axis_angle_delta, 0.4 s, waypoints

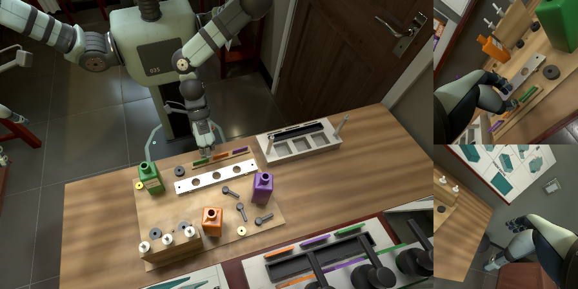R 475 -331 1137, 1 1 -100, 96 -29 0, 81, tips 13 -10 103, 18 89 104, 3 90 105, -11 90 102. L 448 48 871, 0 1 -100, -100 -3 0, 21, tips 13 -23 104, 20 -56 105, 5 -56 105, -8 -34 56. Base. Camera 852 -3 1536, -52 12 -84, 28 96 -3

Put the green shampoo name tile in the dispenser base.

right position: 0.0 0.0 0.0; rotation: -0.15 -0.35 0.92 0.2
left position: 0.3 -1.7 -2.0; thumb: 0.0 0.0 0.0; index: 0.0 0.0 0.0; middle: 0.0 0.0 0.0; ring: 0.0 0.0 0.0
base: 0.0 0.0 0.0
